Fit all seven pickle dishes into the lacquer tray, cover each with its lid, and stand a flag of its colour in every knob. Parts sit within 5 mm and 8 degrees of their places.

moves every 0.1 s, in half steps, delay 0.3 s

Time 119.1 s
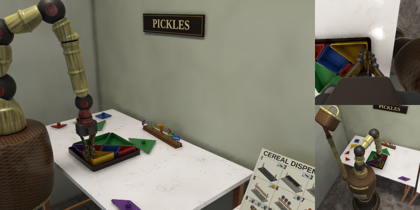C518 R415672587500600501423501436003e392501579

R498506499
R498506499500500500510
R498498499
hold
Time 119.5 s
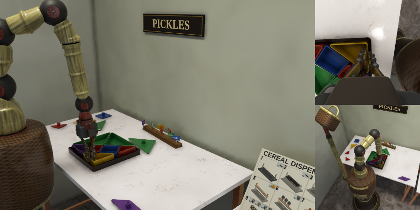C518 R415673587500600501423501436003e393503579

hold
hold
hold
hold
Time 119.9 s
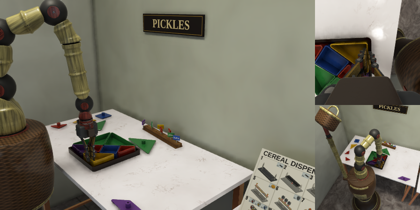C518 R415673587500600501423501436006e393503579

R498486501
R498476501500500500524
R498460499
R498452494
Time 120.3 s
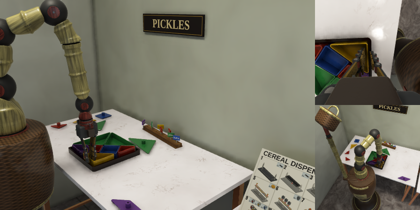C518 R415673586500600501423501436016e393503579

R508460485500496500500
R516478469500490500500
R538490442500484500500
R553494419500478500500
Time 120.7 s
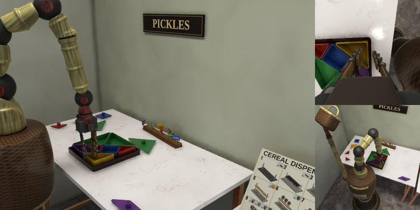C518 R416666586501600501424501436039e388497577

R559498405500476500500
R562498400498474499500
R562498400498474499500
R561498403498474499500
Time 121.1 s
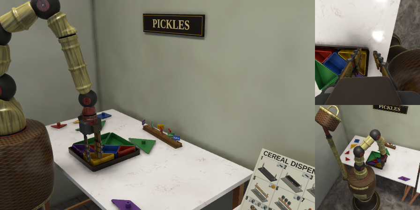C518 R426664570500600502434501425040e391497566

R560498401498474499500
R562498400498474499500
R562498400498474499500
R562496400496474499500
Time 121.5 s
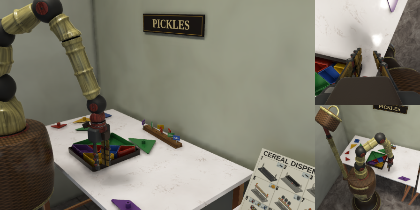C518 R438664552500600502448502415040e395499556

R563498402496474499500
R563498402498474499500
R559498405498476499500
R557496410498476499500
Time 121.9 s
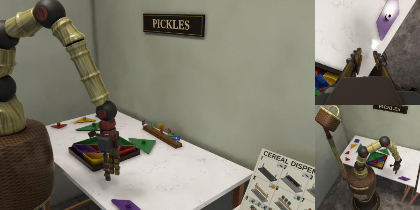C518 R451664531500600501465501406040e401503545

R546498425498476499500
R538498442498478499500
R523506461498484499500
R514512475498490499500
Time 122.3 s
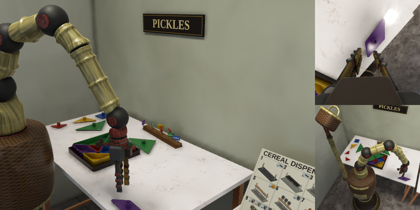C518 R465664510500600501484501401040e407511532

R503516489
R499512496
R498504499499500498500
hold
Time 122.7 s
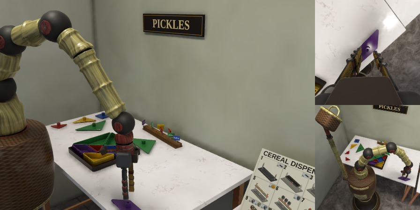C518 R469667504500600500493500400040e410515529

hold
R500506500
R501518502500498500500
R501532502
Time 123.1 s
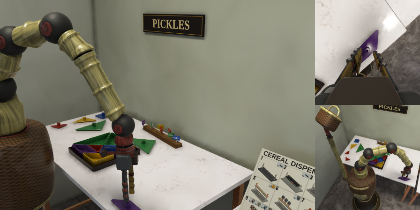C518 R469668504500600500493500400040e410515529

R498536501500500500488
R498532499
R498522499
R498512499
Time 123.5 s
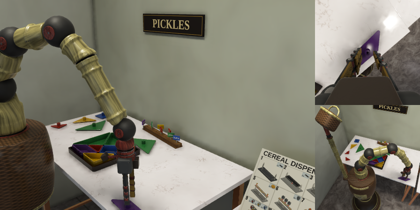C518 R469673504500600500494500400040e412518528

R496510501
R496506501
R496502499
R498498499
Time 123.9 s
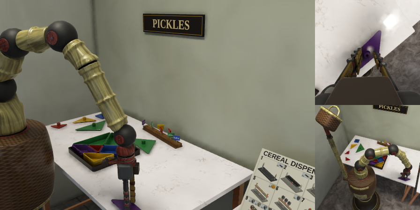C518 R469678504500600500493500400036e415522527

R498498499500500500472
hold
R498496501
hold
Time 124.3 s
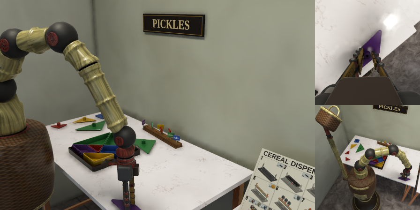C518 R469679504500600500493500400027e415523527

hold
hold
hold
hold
